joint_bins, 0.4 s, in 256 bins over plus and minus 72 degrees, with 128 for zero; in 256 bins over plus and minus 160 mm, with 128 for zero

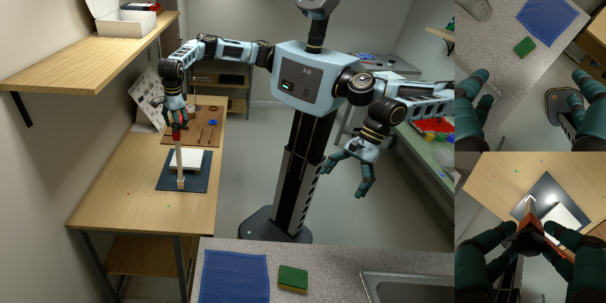R joints 103 31 -102 67 -78 89 -54, 584 -206 346, 0 0 -100, -2 -100 0, 31, tips 19 -23 131, 19 24 131, -19 23 131, -19 -23 131. L joints 59 109 -51 131 -86 67 -68, 402 390 374, 42 -3 -91, -9 -100 0, 99, tips 19 58 131, 19 -57 131, -19 -58 131, -19 58 131. Torso joints 926. Base. Camera 1031 563 886, -55 -58 -60, -74 67 4

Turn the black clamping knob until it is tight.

127 128 130 128 126 129 49 70 128 128 128 128 128 128 128 128 128 128 128 128 128 128 128 128 128 128 128 228 128 128 128 128 128 128 128 128 128 128 128 128 128 128 128 128
